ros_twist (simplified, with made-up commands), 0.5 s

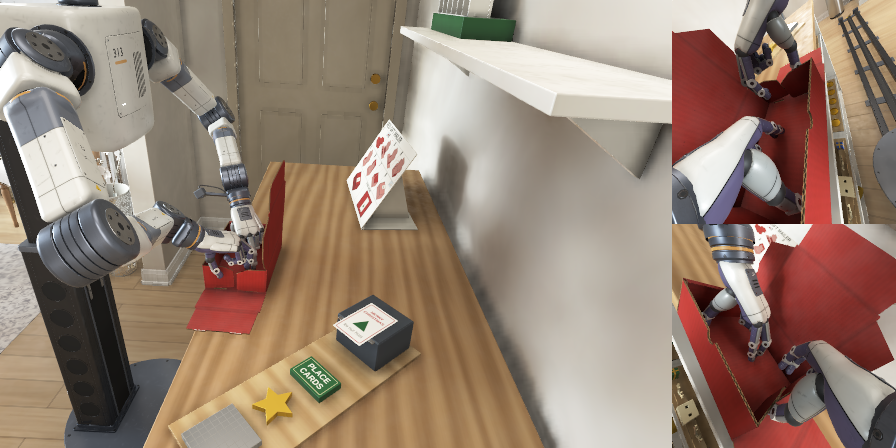R 340 -64 882, 20 12 -97, 84 49 24, 52, tips 14 13 125, 24 79 125, 7 80 126, -10 40 66, -21 39 60. L 339 68 835, 1 -2 -100, -48 88 -2, 96, tips 15 9 123, 24 -105 124, 6 -107 125, -10 -40 66, -21 -39 60. Camera 574 -954 1485, 2 89 -46, 100 1 6

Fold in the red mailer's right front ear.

right_twist: {linear: {x: -0.026, y: 0.064, z: -0.014}, angular: {x: -0.14, y: 0.37, z: -0.56}}
right_gripper: {position: 0.049}
right_thumb: {thumb_x: -0.001, thumb_y: 0.001, thumb_z: -0.002}
right_index: {index_x: 0.000, index_y: 0.000, index_z: 0.000}
right_middle: {middle_x: 0.000, middle_y: 0.000, middle_z: 0.000}
right_ring: {ring_x: 0.000, ring_y: 0.000, ring_z: 0.000}
right_little: {little_x: 0.000, little_y: 0.000, little_z: 0.000}
left_twist: {linear: {x: 0.000, y: 0.000, z: 0.000}, angular: {x: 0.00, y: 0.00, z: 0.00}}
left_gripper: {position: 0.096}
left_thumb: {thumb_x: 0.000, thumb_y: 0.000, thumb_z: 0.000}
left_index: {index_x: 0.000, index_y: 0.000, index_z: 0.000}
left_middle: {middle_x: 0.002, middle_y: 0.000, middle_z: 0.000}
left_ring: {ring_x: 0.000, ring_y: 0.000, ring_z: 0.000}
left_little: {little_x: 0.000, little_y: 0.000, little_z: 0.000}
